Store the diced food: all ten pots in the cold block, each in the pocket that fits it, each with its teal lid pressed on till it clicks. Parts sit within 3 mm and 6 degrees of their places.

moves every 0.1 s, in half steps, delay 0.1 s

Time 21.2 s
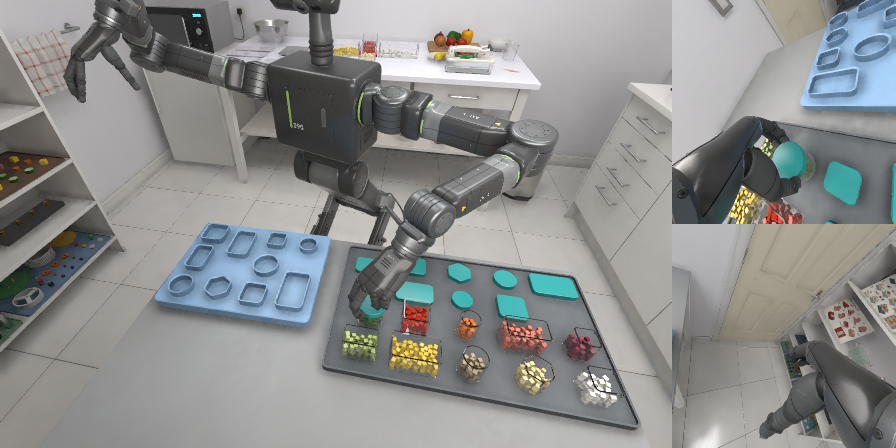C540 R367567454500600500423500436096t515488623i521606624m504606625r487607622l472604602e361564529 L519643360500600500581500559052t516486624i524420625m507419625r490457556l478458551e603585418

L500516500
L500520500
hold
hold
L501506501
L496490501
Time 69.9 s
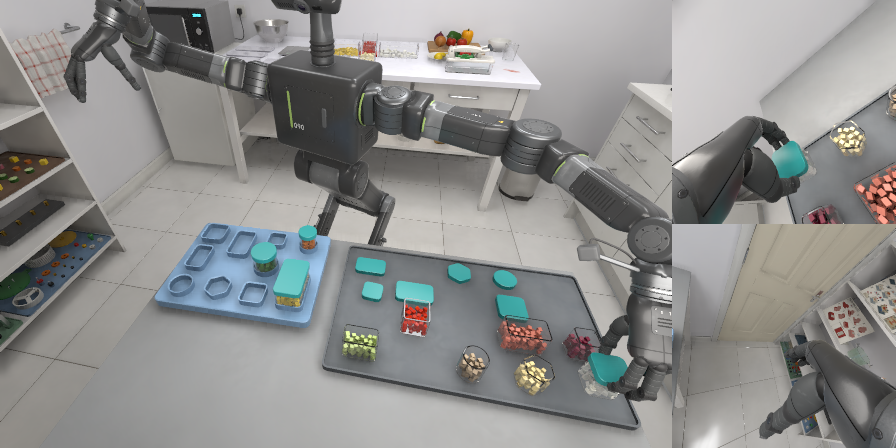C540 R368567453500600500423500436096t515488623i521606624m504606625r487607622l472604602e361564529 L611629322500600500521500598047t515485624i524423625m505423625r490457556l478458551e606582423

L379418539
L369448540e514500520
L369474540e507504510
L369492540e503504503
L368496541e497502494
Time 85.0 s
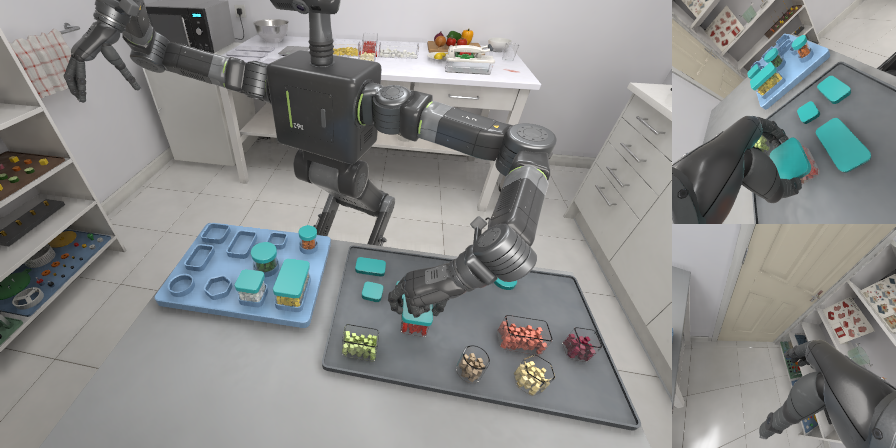C540 R367567454500600500423500436096t515488623i521606624m504606625r487607622l472604602e361564529 L542643357500600499598500482054t516488624i524419625m506419625r490457556l478458551e601586416

hold
L501506501
L501492501
L496460504
L486426508
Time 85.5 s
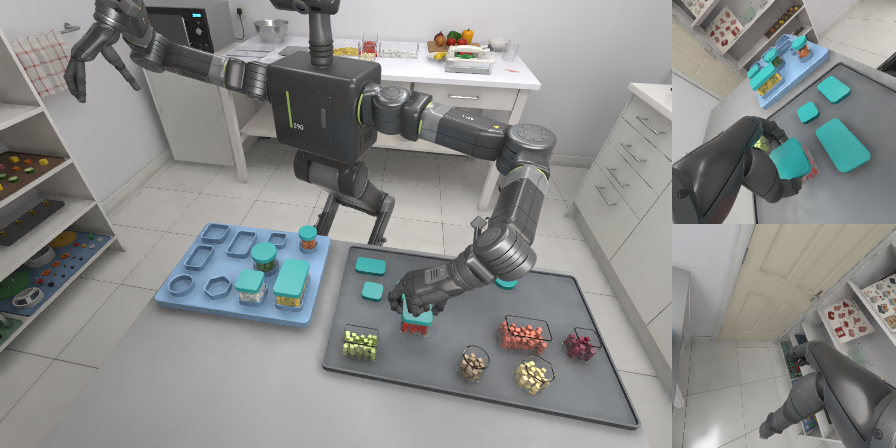C540 R367567453500600500423500436096t515488623i521606624m504606625r487607622l472604602e361564529 L542641357500600500598500481054t516488624i524419625m506419625r490457556l478458551e601586416

L460404522
L433400537
L406404552
L391416560
L383444563
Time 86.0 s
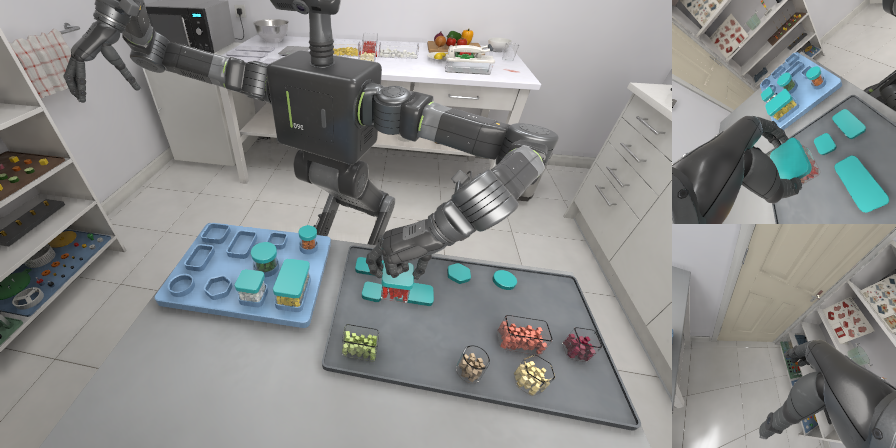C540 R367567454500600500423500436096t515488623i521606624m504606625r487607622l472604602e361564529 L525618366501600500598499481054t516488624i524419625m506419625r490457556l478458551e599584413

L384472561501498501500t502463491i499519497e470494465
L383490563
L384496564
L384498564
L384498564
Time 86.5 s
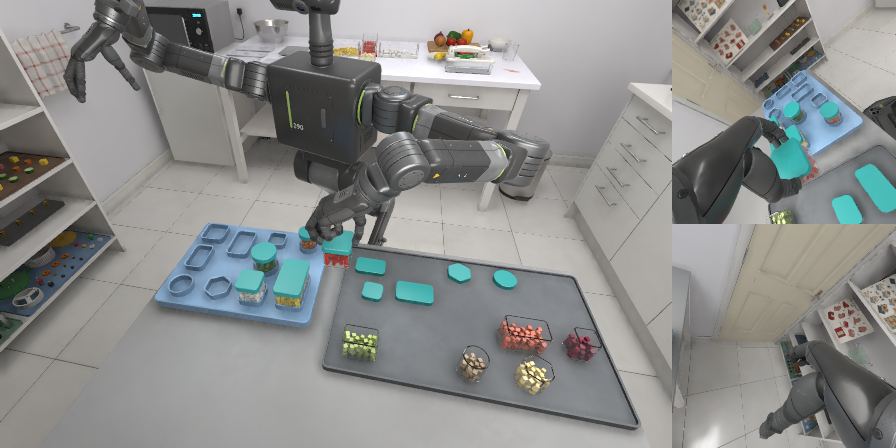C540 R367567454500600500423500436096t515488623i521606624m504606625r487607622l472604602e361564529 L496615382501600500598500482054t516488624i524419625m506419625r490457556l478458551e588584403

L384498564
L384498564499498501500e415492449
L387498564e408484453
L387496564
L386498563
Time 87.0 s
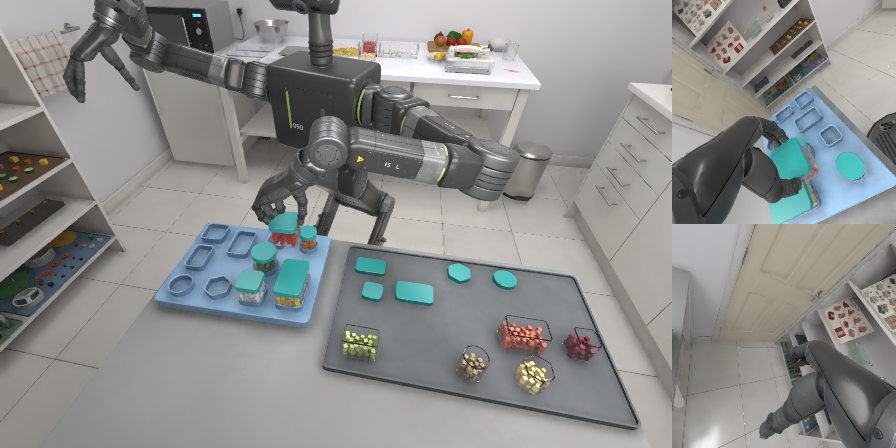C540 R367567454500600500423500436096t515488623i521606624m504606625r487607622l472604602e361564529 L467615397501600500599499483054t516488624i524419625m506419625r490457556l478458551e566582390

L386500563
L386504563
L387514564e379490486
L387536564
L388556563500498500500
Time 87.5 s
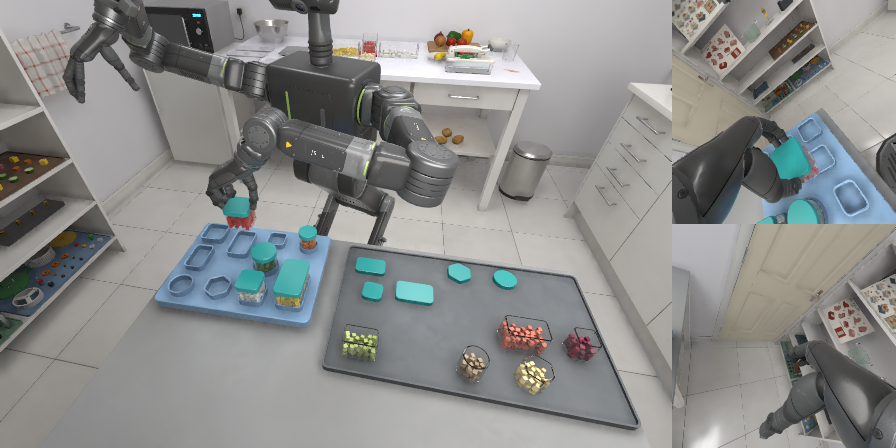C540 R367568454500600500423500436096t515488623i521606624m504606625r487607622l472604602e361564529 L438618413501600500599499483054t516488624i524419625m506419625r490457556l478458551e535580385

L401568556
L417566547
L449548530
L471526516
L493508504
